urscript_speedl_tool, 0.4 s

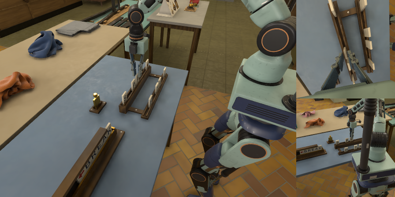R -45 498 765, 0 100 0, 95 0 -32, 18. Base. Camera 612, 2 66 75, 100 -2 0

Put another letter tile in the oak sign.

speedl(in_tool([0.001, 0.001, 0.024, 0.00, 0.00, 0.00]), a=5)
rq_move(255)
set_base([0.000, 0.000, 0.000])
